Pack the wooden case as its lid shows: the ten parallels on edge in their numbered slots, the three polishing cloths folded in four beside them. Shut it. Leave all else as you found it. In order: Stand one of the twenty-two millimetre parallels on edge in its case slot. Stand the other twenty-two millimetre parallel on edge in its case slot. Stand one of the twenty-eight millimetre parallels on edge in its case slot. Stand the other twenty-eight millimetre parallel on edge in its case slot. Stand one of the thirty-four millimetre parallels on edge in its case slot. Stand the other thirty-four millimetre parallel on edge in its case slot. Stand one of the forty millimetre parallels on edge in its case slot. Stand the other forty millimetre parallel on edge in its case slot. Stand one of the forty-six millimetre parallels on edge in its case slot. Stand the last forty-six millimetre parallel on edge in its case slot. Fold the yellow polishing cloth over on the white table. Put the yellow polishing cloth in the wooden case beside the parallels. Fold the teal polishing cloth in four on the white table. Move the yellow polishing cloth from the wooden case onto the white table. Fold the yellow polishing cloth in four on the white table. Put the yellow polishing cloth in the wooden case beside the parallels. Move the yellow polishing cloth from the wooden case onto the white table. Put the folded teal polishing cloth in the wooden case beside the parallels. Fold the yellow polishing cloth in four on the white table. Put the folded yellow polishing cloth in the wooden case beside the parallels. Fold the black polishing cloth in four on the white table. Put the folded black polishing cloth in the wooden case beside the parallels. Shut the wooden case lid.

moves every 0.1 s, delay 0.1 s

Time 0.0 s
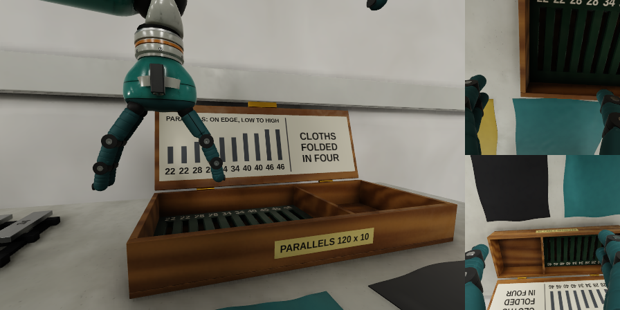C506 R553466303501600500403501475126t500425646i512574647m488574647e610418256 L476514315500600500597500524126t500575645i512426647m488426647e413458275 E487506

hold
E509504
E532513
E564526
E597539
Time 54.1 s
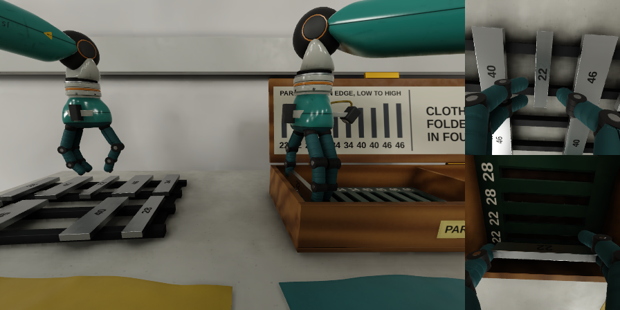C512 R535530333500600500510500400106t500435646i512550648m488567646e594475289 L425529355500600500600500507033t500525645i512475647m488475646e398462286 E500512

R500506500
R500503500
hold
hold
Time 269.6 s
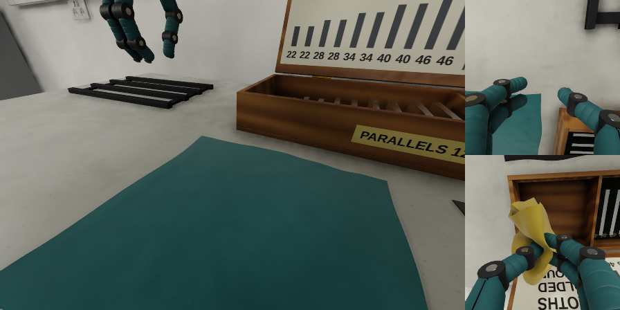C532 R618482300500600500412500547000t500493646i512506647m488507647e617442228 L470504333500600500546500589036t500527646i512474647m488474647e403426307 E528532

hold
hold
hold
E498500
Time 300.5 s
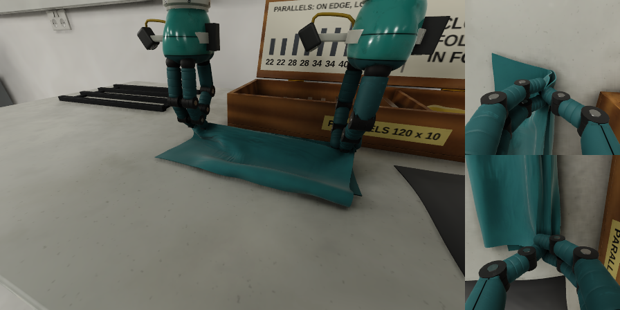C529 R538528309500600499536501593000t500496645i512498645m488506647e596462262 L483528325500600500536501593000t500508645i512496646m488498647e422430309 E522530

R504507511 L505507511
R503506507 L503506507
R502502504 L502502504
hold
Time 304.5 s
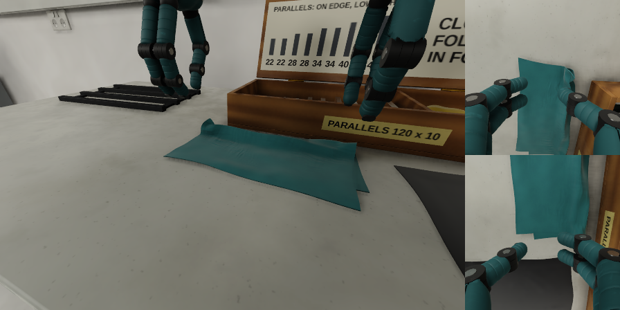C529 R536512302500600500536500593036t500473645i512526647m488526646e598453261 L480512321500600500536500593036t500527646i512474647m488474646e414424304 E522530

R499501499500493500500e499497500 L497499500
R498502498500489500500 L495499501
R498502497501486500500 L491498502
R497503497501484500500 L488498502
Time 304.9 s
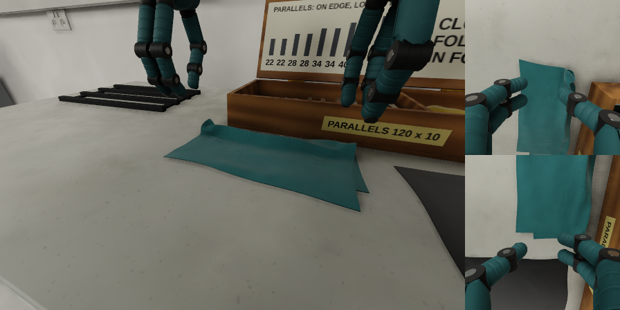C530 R539512298500600500529500596036t500473645i512526647m488526646e600453255 L483511319500600500538500592036t500527646i512474647m488474646e417424302 E522530

R497502498501483500500 L487497502
R497502497500482500500 L485497502
R497502497500482500500 L484497502
R497502497500483500500 L485497503
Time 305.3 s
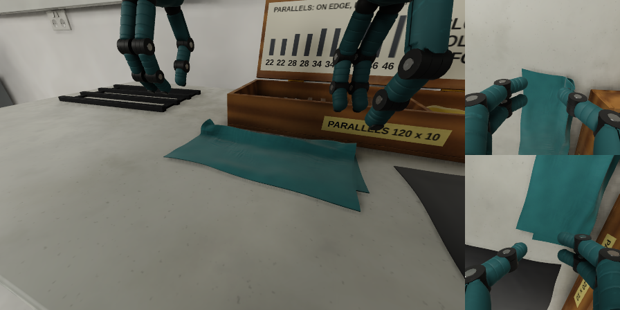C530 R538513297500600500503500600036t500473645i512526647m488526646e600454256 L477510320500600500538500592036t500527646i512474647m488474646e411425300 E522530

R497502497500483500500 L485497503
R497502497501482500500 L485497502
R497502497501482500500 L485497502e487500492
R497502497500482500500 L484497503e488500492
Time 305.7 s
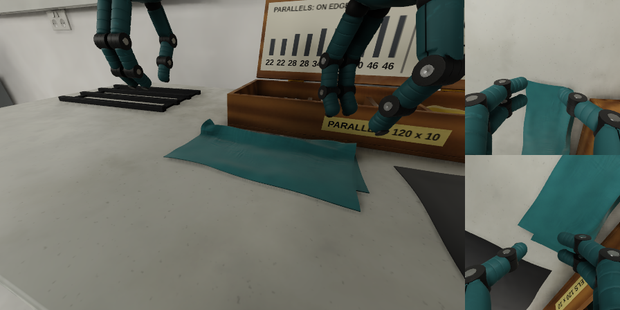C530 R536514295500600501476499597036t500473645i512526647m488526646e600455256 L471509321500600500538500592036t500527646i512474647m488474646e405426297 E522530

R497502497500483500500 L485497502
R497502498500483501500 L485497502
R497502498500483501500 L485497502
R497502497501483500500t500499500i500501500m500501500e500499501 L485497503
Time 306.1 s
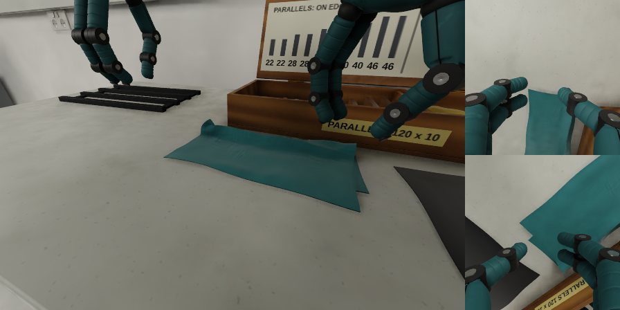C530 R535515294499600501451499587036t500473645i512526647m488526646e600456256 L464508322500600500538500592036t500527646i512474647m488474646e399427294 E522530

R497502497501482500500 L485497502
R498502497500482500500 L484497502
R498501497500482500500 L485496503
R497503497501483500500 L485497502
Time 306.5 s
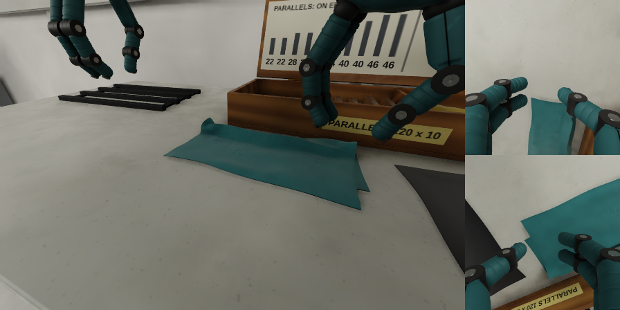C529 R530515297498600501428498569037t500472645i512527647m488527646e597456262 L453506325500600500536500593036t500527646i512474647m488474646e390429291 E522530

R497502497501483500500 L486498502
R497502497500483500500 L488498502
R497502498500485500500 L491498502
R498502498500488500500 L494499501
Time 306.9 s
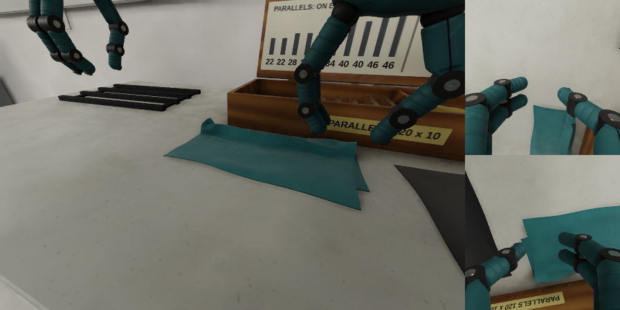C529 R529517295498600501412498548037t500472645i512527647m488527646e597458262 L447505326500600500536500593036t500527646i512474647m488474646e385431287 E522530

R499501498500492500500 L496499500
R499501499500496500500
hold
hold
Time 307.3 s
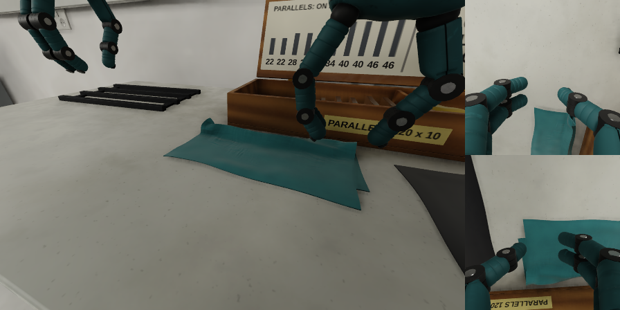C529 R528517294498600501407498536037t500472645i512527647m488527646e596458262 L445505326500600500536500593036t500527646i512474647m488474646e384432286 E522530

hold
R500501500
R500504500
R500510500
R500515500
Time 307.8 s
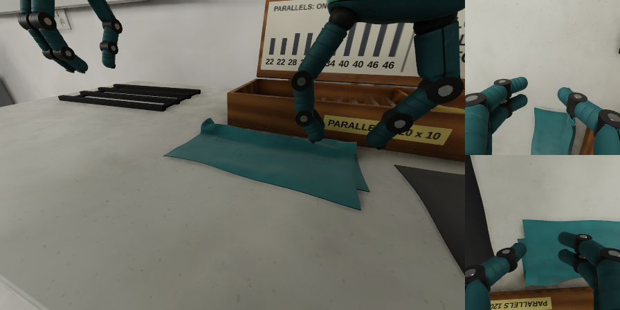C529 R528518295498600501407498536037t500472645i512527647m488527646e596459262 L445505326500600500536500593036t500527646i512474647m488474646e384432286 E522530

R499519500e500508500
R499522500e499509500
R499521500
R499518500
